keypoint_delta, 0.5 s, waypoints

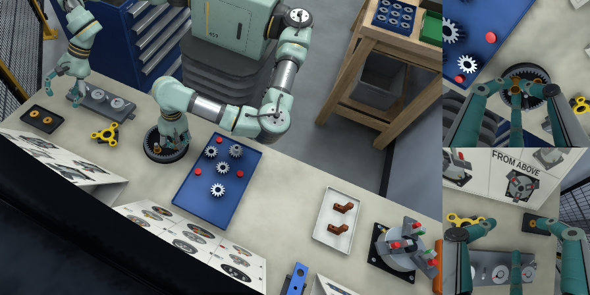R -458 735 632, -41 81 -42, -74 -3 67, 77, tips 0 -46 146, 40 23 146, -40 23 147. L -97 796 505, 0 100 -1, -69 0 -72, 14, tips 0 13 146, 14 -8 146, -14 -8 146. Base. Camera 896, 6 85 52, 100 -7 0

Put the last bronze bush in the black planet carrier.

R500500500504500497497500503t500500500i500500500m500501500 L438509593509501513489500493t500492496i488506494m512505494 B500500500
